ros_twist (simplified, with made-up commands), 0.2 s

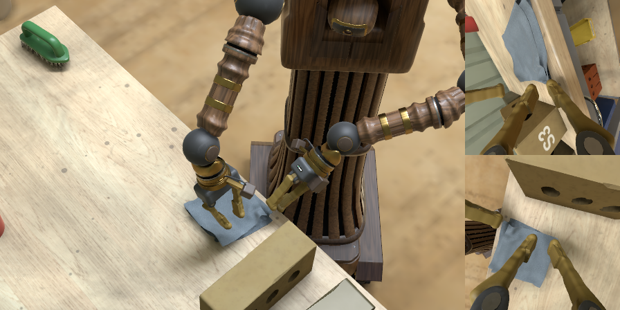R 591 -264 93, 16 29 -94, 72 -69 -9, 21. L 524 -165 45, 40 -64 -66, -35 56 -75, 16. Camera 1375 -229 1422, -58 -2 -82, -5 100 1

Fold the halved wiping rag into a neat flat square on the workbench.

right_twist: {linear: {x: 0.004, y: 0.000, z: -0.015}, angular: {x: -0.05, y: 0.00, z: 0.00}}
right_gripper: {position: 0.021}
left_twist: {linear: {x: 0.000, y: -0.005, z: 0.001}, angular: {x: 0.03, y: 0.02, z: -0.02}}
left_gripper: {position: 0.016}
